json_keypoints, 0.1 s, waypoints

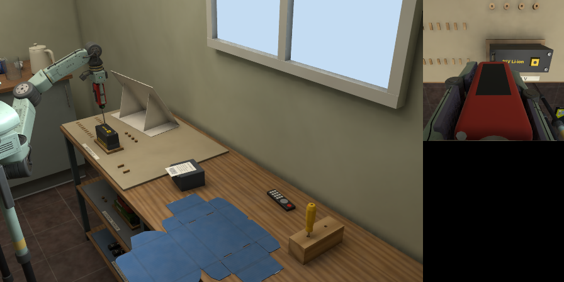R 764 128 242, 0 0 -100, -28 -96 0, 42. Base. Camera -389 -1543 980, 68 57 -45, 63 -78 -3
{"arm": {"points": [764.2, 128.1, 362.1, 772.7, 157.8, 242.1, 755.3, 98.8, 242.0]}, "base": [0.0, 0.0, 0.000]}

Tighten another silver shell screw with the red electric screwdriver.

{"arm": {"points": [766.3, 127.2, 356.2, 772.3, 152.8, 236.4, 757.6, 103.5, 236.2]}, "base": [-0.2, 0.1, 0.000]}
